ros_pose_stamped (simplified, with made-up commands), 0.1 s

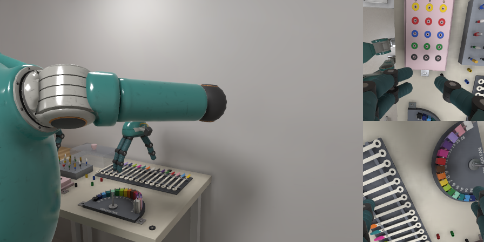R 396 -206 117, -2 -1 -100, -88 48 1, 126, tips 0 -76 146, 12 74 147, -12 74 147. L 331 79 143, 0 1 -100, 99 -16 0, 29, tips 0 24 146, 12 -22 147, -12 -22 147. Base. Camera -436 -586 474, 94 25 -23, 26 -96 1
right_pose: {position: {x: 0.3955, y: -0.2057, z: 0.1173}, orientation: {x: 0.512, y: -0.859, z: 0.001, w: 0.011}}
right_gripper: {position: 0.1261}
right_thumb: {thumb_x: 0.0000, thumb_y: -0.0759, thumb_z: 0.1457}
right_index: {index_x: 0.0115, index_y: 0.0739, index_z: 0.1468}
right_middle: {middle_x: -0.0115, middle_y: 0.0737, middle_z: 0.1466}
left_pose: {position: {x: 0.3310, y: 0.0791, z: 0.1428}, orientation: {x: -0.763, y: -0.646, z: -0.004, w: 0.002}}
left_gripper: {position: 0.0290}
left_thumb: {thumb_x: 0.0000, thumb_y: 0.0237, thumb_z: 0.1457}
left_index: {index_x: 0.0115, index_y: -0.0225, index_z: 0.1466}
left_middle: {middle_x: -0.0115, middle_y: -0.0225, middle_z: 0.1466}
base: {forward: 0.0000, left: 0.0000, turn_left: 0.000}

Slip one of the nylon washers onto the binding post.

right_pose: {position: {x: 0.4034, y: -0.2074, z: 0.1143}, orientation: {x: 0.493, y: -0.870, z: 0.000, w: 0.011}}
right_gripper: {position: 0.1104}
right_thumb: {thumb_x: 0.0000, thumb_y: -0.0629, thumb_z: 0.1457}
right_index: {index_x: 0.0115, index_y: 0.0619, index_z: 0.1468}
right_middle: {middle_x: -0.0115, middle_y: 0.0617, middle_z: 0.1466}
left_thumb: {thumb_x: 0.0000, thumb_y: 0.0243, thumb_z: 0.1451}
left_index: {index_x: 0.0115, index_y: -0.0224, index_z: 0.1468}
left_middle: {middle_x: -0.0115, middle_y: -0.0224, middle_z: 0.1468}
